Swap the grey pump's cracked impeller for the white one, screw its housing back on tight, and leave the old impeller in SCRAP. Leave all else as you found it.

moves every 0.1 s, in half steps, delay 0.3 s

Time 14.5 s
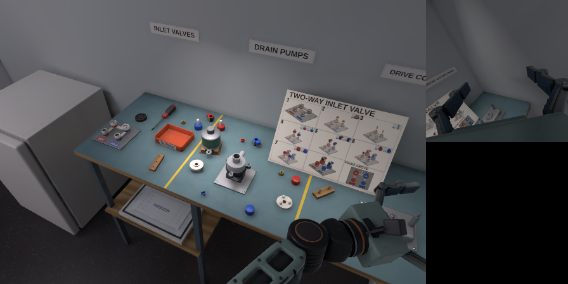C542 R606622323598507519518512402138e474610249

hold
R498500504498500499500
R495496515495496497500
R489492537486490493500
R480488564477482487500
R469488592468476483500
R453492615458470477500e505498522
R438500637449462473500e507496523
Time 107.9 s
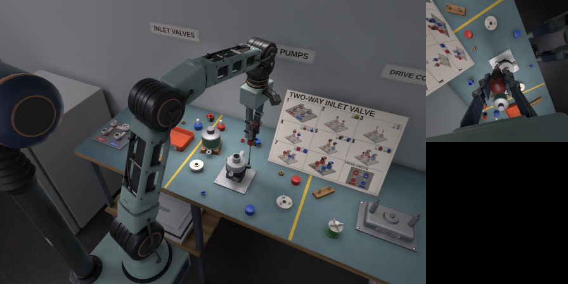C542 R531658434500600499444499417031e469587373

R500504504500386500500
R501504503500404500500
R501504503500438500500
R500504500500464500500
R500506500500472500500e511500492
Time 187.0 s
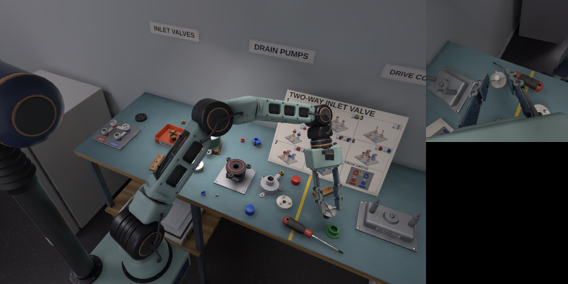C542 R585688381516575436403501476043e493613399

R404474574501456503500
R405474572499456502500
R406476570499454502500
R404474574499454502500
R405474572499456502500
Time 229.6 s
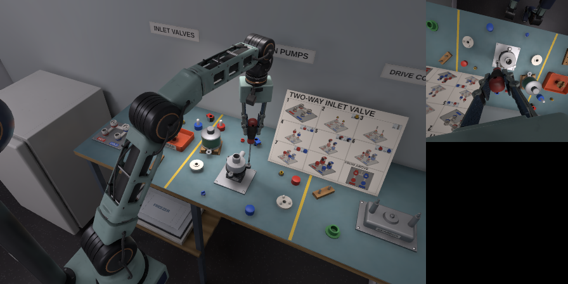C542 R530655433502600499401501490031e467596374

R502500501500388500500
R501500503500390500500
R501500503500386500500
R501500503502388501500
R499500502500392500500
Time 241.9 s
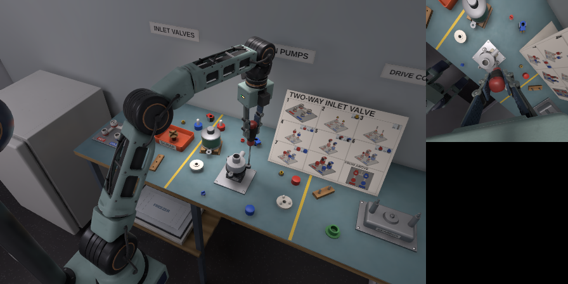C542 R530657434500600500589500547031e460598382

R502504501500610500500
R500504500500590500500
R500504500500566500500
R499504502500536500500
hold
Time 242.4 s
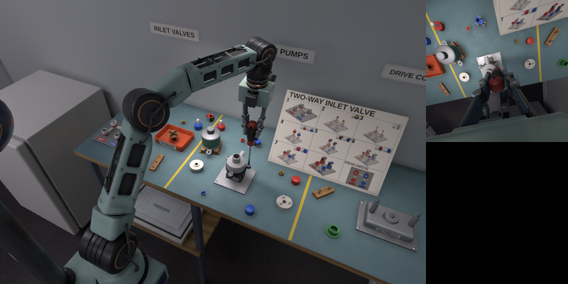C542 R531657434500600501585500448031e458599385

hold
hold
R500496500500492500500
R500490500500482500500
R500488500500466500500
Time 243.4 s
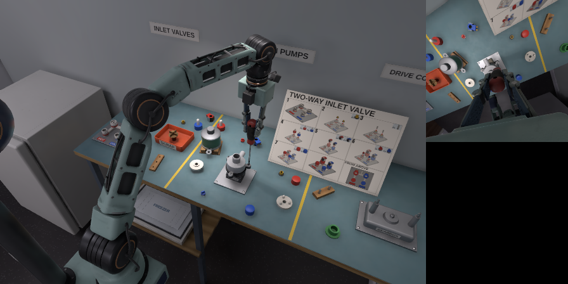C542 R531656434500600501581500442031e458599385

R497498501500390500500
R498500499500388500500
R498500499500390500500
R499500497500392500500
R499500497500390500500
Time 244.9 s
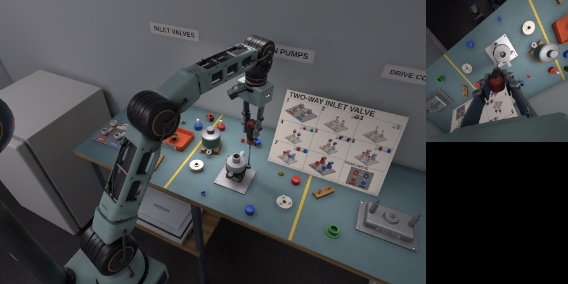C542 R530656434501600499424501565031e465596376

R503500499500390500500
R504500502500390500500
R501500503500390500500
R502500501500390500500
R502500501500388500500
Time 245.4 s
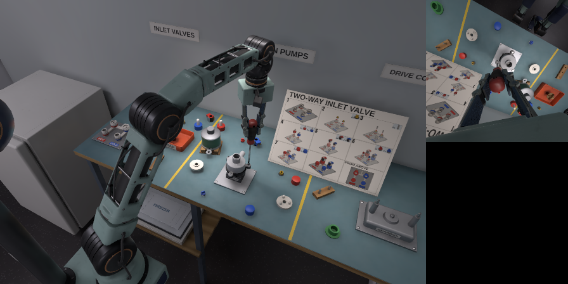C542 R530656433501600500406501467031e467596372

R501500503502388501500
R501498503502390501500
R499498502500388500500
R499500502500392500500
R499500502500412500500
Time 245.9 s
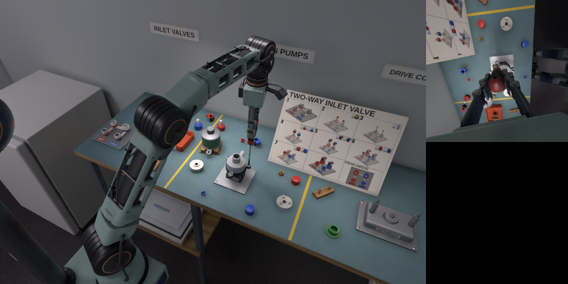C542 R531656434501600500479501402031e470597370

R500500500500438500500
R499502502500466500500
R499504502
R500508500
R501512498500504500500
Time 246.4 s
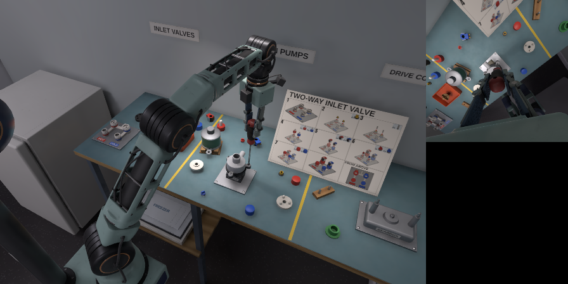C542 R531656434500600501561500421031e473598368

R501508498500524500500
R500504500500548500500
R500504500500578500500
R500504500500600500500
R501504498500612500500
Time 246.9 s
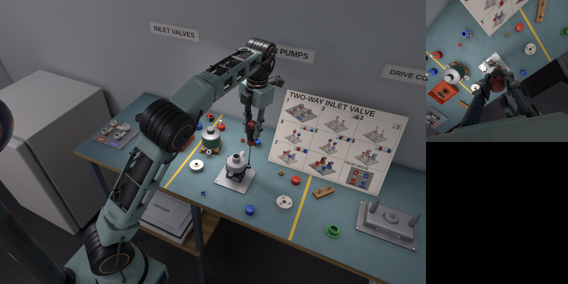C542 R531658434500600501559500420031e473597368

R500504500500612500500
R498504499500614500500
R498504499500614500500
R498504499500614500500
R498504499499612502500
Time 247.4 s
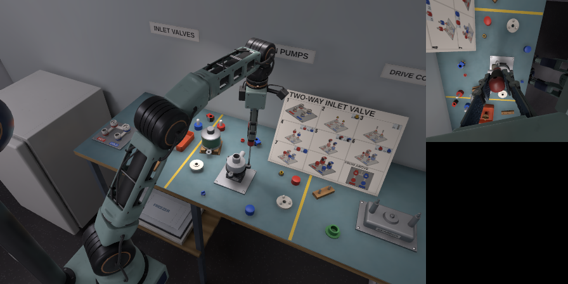C542 R531658434501600501475501403031e470596370

R498504499499614502500
R497504501500616500500
R497504501500614500500
R497504501499614502500
R499504502499612502500
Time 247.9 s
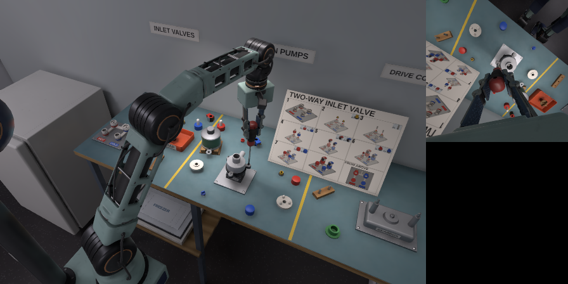C542 R530658433501600500404502473031e467596372

R496504503499614502500
R496504503500614500500
R498504504500614500500
R498504504499612502500
R500504504499614502500
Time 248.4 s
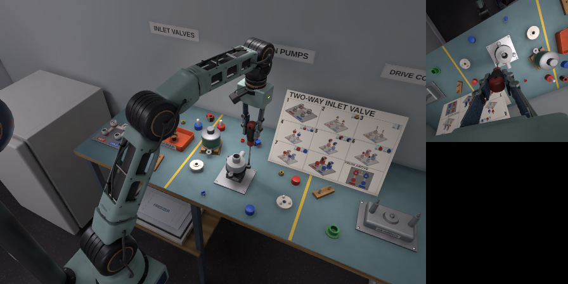C542 R530658433501600500428501570031e464596375

R499504502500612500500
R499504502500612500500
R501504503499614502500
R503504504499614502500
R501504503499614502500
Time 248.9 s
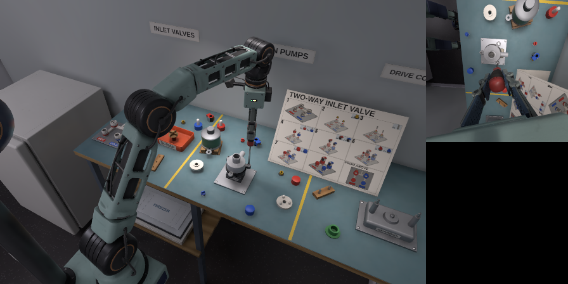C542 R530658434500600499525500597031e462597379

R501504503500614500500
R499504502500612500500
R502504501500612500500
R502504501500612500500
R502504501499610502500
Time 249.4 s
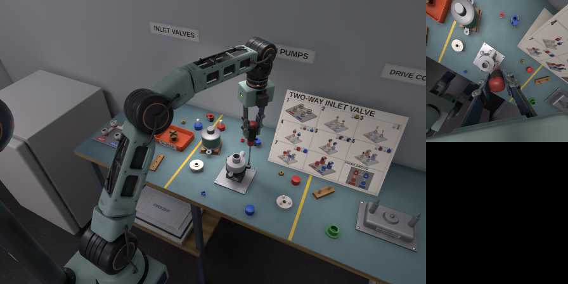C542 R530658434500600500596500527031e460598383

R500504500500590500500
R500504500500566500500
R499504502500534500500
R501504503499512502500
hold
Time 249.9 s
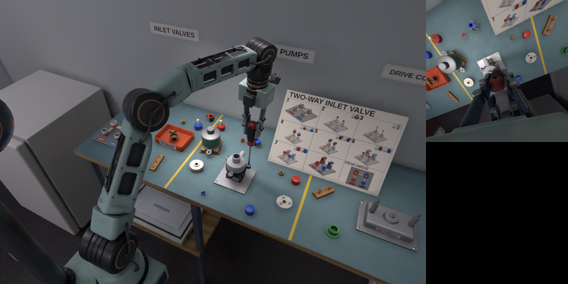C542 R531658434500600501576501435031e458599386

R500504500
R500504500500498500500
R499496502500492500500
R499490502500482500500
R500488500502466501500
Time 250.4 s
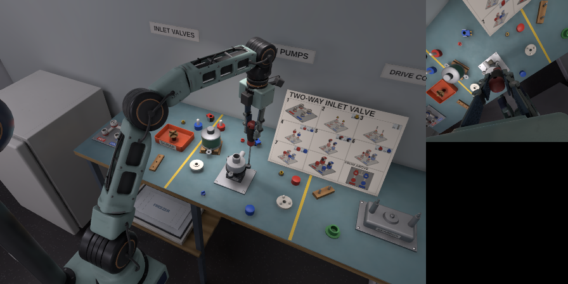C542 R531658434500600501565500424031e457600387

R500494500502448501500
R500500500500422500500
R497500501500400500500
R497498501500392500500
R497498501500390500500
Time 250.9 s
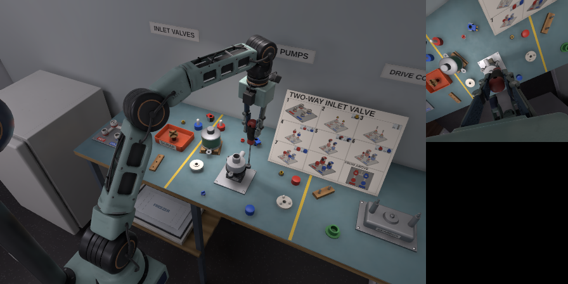C542 R531656434500600501581501442031e458599385

R497500501500388500500
R496500498500388500500
R497500496500390500500
R499500497502390501500
R498500499502390501500
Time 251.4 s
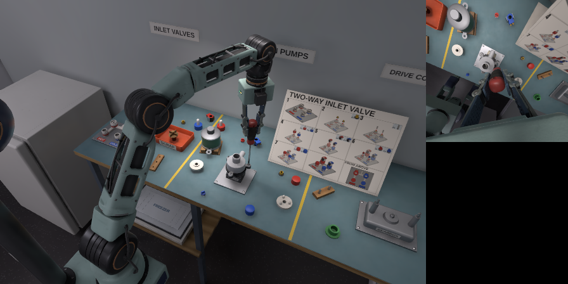C542 R530656435500600500593500536031e461598382

R499498497500390500500
R499498497500390500500
R501500498500388500500
R501500498500390500500
R501500498500388500500
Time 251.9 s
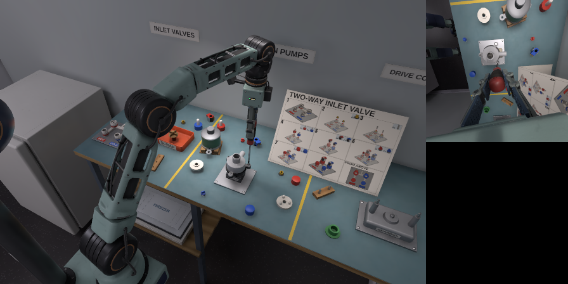C542 R530656434500600500518500598031e462597379

R501498498500390500500
R501498498500388500500
R501500498500390500500
R503500499500388500500
R503500499500388500500
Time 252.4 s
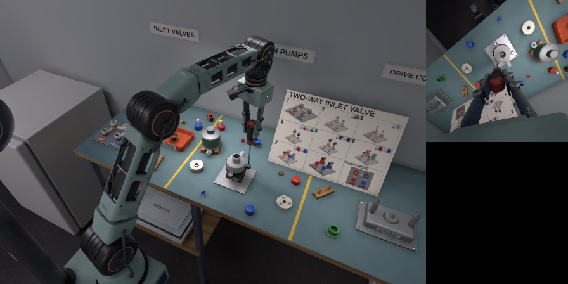C542 R530656434501600499424501565031e465596375

R503500499500388500500
R502500501500390500500
R502500501500390500500
R501500503500388500500
R501498503502390501500
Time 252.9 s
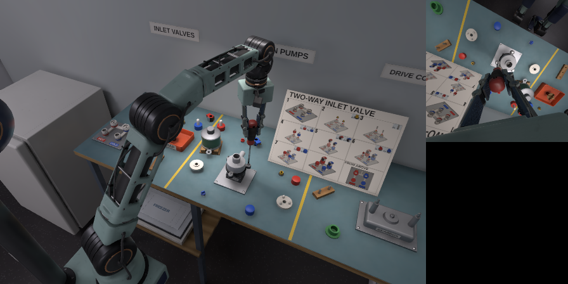C542 R530656433501600500405501468031e467596372

R501498503502390501500
R502500501500390500500
R501500503500388500500
R501500503500394500500
R499500502500412500500
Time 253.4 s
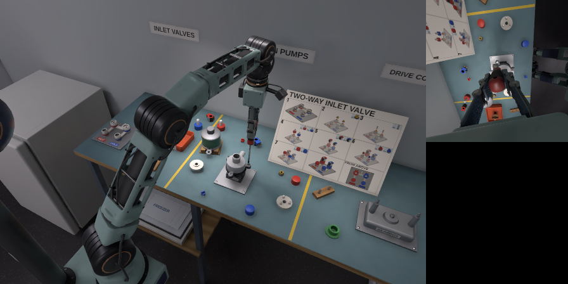C542 R531656434501600501479501402031e471597370

R497500501502436501500
R498502499502464501500
R500504500
R500508500
R500512500498504499500
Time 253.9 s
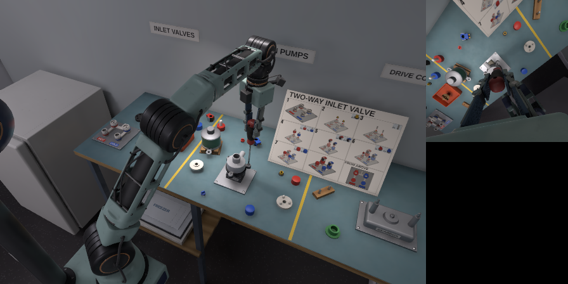C542 R531657434500600501561500421031e474598368

R500510500500522500500
R500506500500546500500
R501506498500574500500
R501506498500596500500
R501506498500608500500
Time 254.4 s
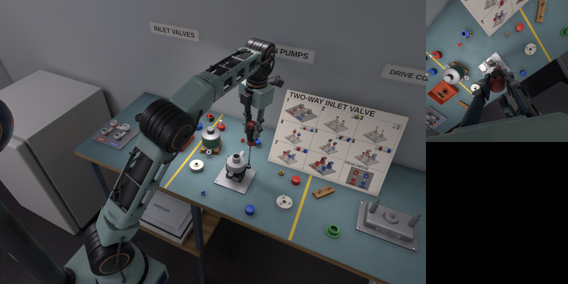C542 R531658434501600501560500420031e473597368

R500506500499608502500
R500506500499608502500
R498506499500608500500
R498506499500608500500
R498506499499610502500
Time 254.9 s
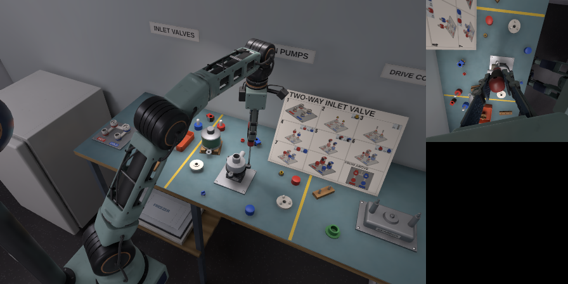C542 R531658434501600501479501402031e470596369

R497506501499608502500
R497506501500610500500
R497506501500608500500
R499506502499608502500
R499506502499610502500
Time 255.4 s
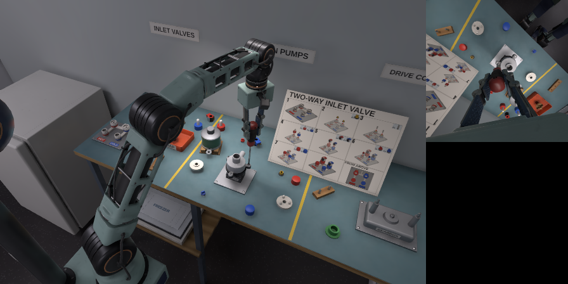C542 R530658433502600500407502464031e467596372

R496506503499608502500
R496506503500610500500
R498506504499608502500
R499506502499590502500
R499506502499566502500
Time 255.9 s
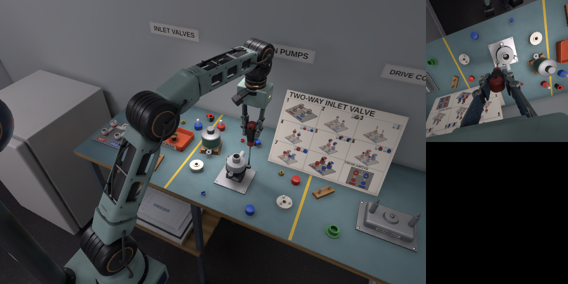C542 R530658433501600500419501558031e464596375

R499506502500540500500
hold
R500506500
hold
hold
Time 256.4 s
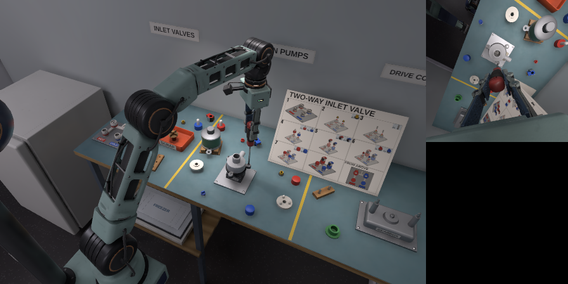C542 R530658434501600499471501596031e463597377

R500502500499498502500
R500496500499490502500
R500488500500490500500
R498478499500494500500
R501468498500490500500
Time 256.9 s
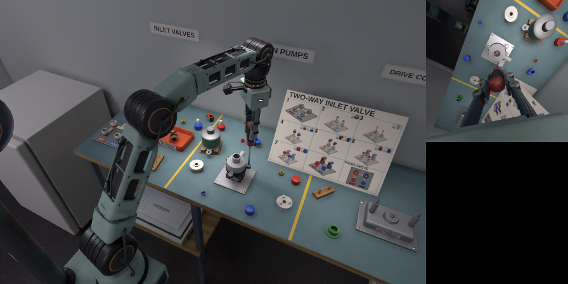C542 R530658434501600499471501596031e463597377

R500462500500482500500
R491470509500470500500
R479480521500462500500
R463490531500458500500
R452496535500458500500
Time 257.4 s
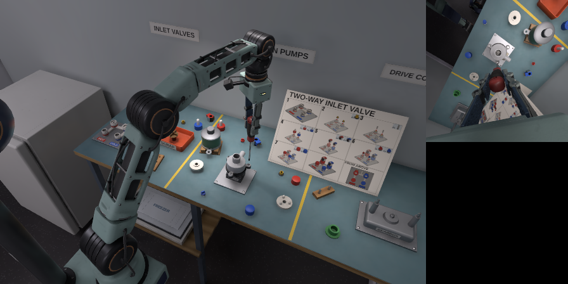C542 R529652434501600499461501592031e464597377

R444500528500458500500
R443500521500458500500
R452498512502460501500
R463502507501458503500
R482516500499458502500
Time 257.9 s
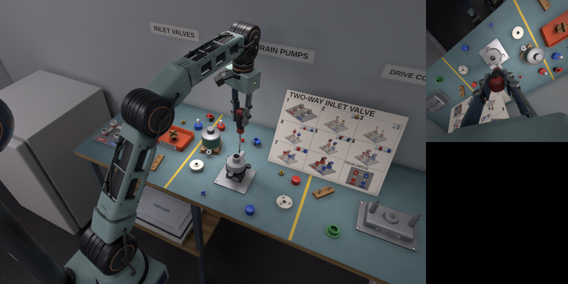C542 R519649441501600499429502570031e460596378

R496528500500460500500
R502528501500468500500
R500520500500478500500
R500510500500488500500
hold
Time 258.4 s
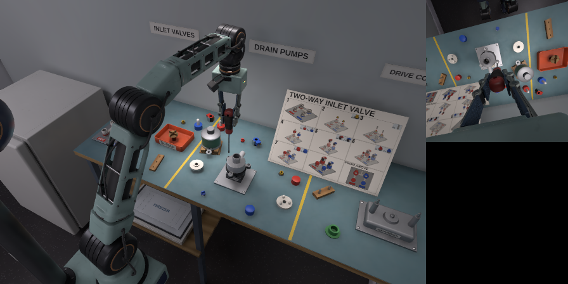C542 R511652443501600499408501538031e457593375

hold
R500500500500500500500
hold
R500502500
R501504498
R501504498
R500504500
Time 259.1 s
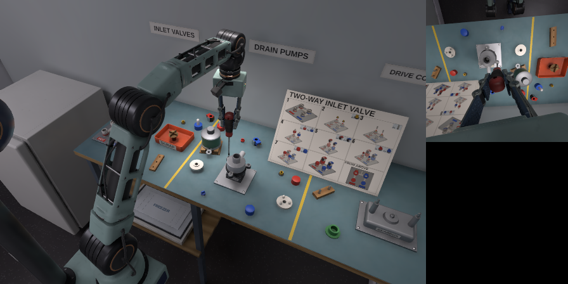C542 R512655443501600499404501528031e457593374

R500508500
R500512500498504499500
R500508500498522499500
R499504502500544500500
R499504502499574502500
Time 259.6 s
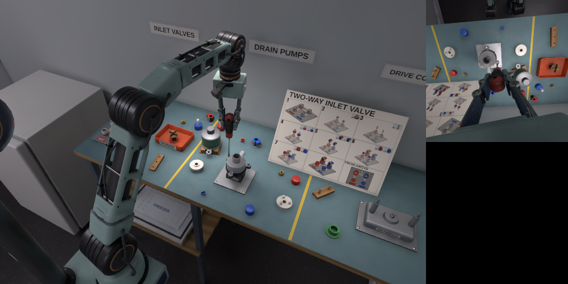C542 R512657443501600499404501528031e457593374

R499504502498596499500
R499504502498606499500
R499504502500608500500
R499504502500606500500
R499504502498606499500
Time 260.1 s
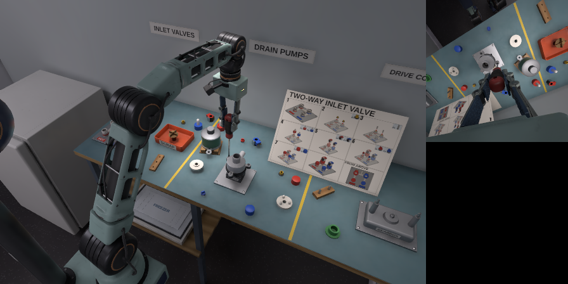C542 R511657443501600499429501571031e456593376

R501504503498608499500
R501504503499608502500
R501504503500606500500
R499504502498606499500
R501504503498608499500
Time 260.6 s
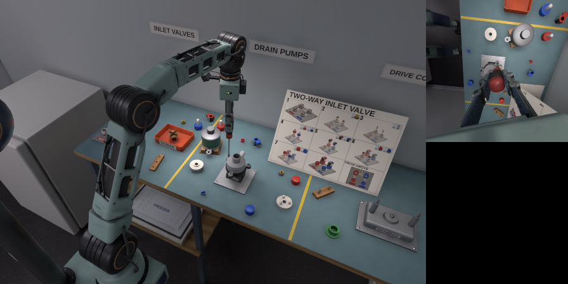C542 R511657444500600500521501598031e453594379

R502504501500608500500
R502504501500606500500e484504515
R502504501500608500500
R502504501498608499500
R500504500500602500500
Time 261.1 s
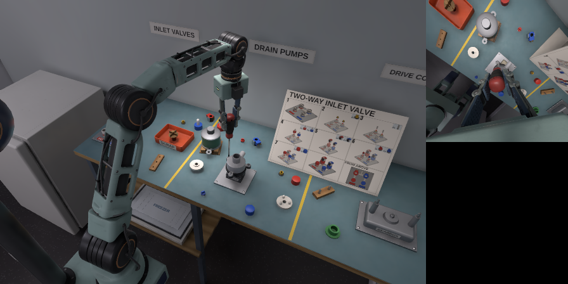C542 R512657444499600501593500537031e451594381

R500504500500584500500
R500504500500562500500
R501504503499534502500
hold
R499504502
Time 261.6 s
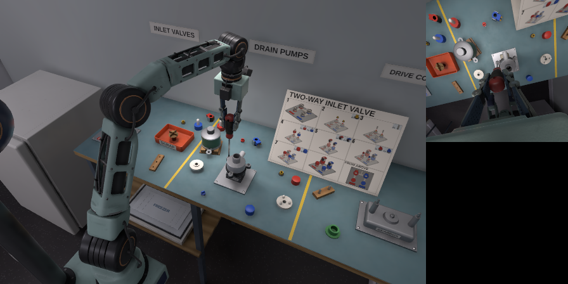C542 R512657444500600502586501448031e447595384

hold
R497504501500498500500
R497496501500492500500
R497490501500482500500
R497488501500466500500
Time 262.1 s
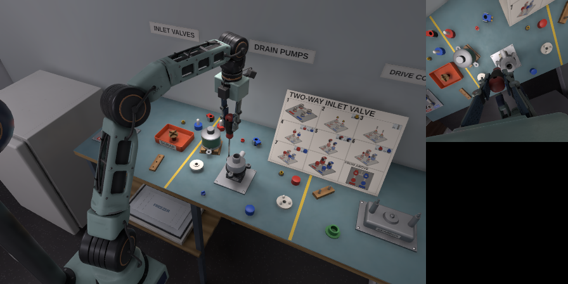C542 R512657444500600501577501436031e447595385

R500494500500448500500
R500500500500424500500
R499500502500402500500
R497498501500390500500
R498498499502390501500
